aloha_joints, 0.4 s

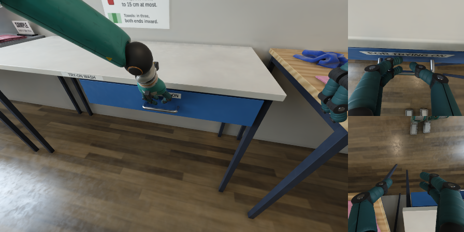R joints 84 66 -79 113 91 -80 -27, 408 -207 933, -1 0 -100, -2 100 0, 58, tips 0 -38 146, 12 37 147, -12 37 147. L joints 80 39 -106 73 -130 38 -7, 617 191 751, 54 2 -84, 2 -100 -1, 14, tips 0 16 145, 12 -15 146, -12 -15 146. Torso joints 489. Base. Head 14 40. Camera 189 21 1056, 74 19 -64, 25 -97 0
[1.399, 0.682, -1.853, 1.266, -2.269, 0.662, -0.124, 0.11, 0.000, 0.016, 0.145, 0.012, -0.015, 0.146, -0.012, -0.015, 0.146, 1.465, 1.160, -1.376, 1.973, 1.595, -1.390, -0.469, 0.46, 0.000, -0.038, 0.146, 0.012, 0.037, 0.147, -0.012, 0.037, 0.147, 0.489, 0.000, 0.000, 0.000, 0.251, 0.701]

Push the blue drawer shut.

[1.396, 0.681, -1.851, 1.264, -2.273, 0.663, -0.123, 0.10, 0.000, 0.016, 0.145, 0.012, -0.011, 0.146, -0.012, -0.015, 0.147, 1.465, 1.158, -1.376, 1.971, 1.595, -1.390, -0.470, 0.46, 0.000, -0.038, 0.146, 0.012, 0.038, 0.147, -0.012, 0.038, 0.147, 0.489, 0.000, 0.000, -0.001, 0.251, 0.702]
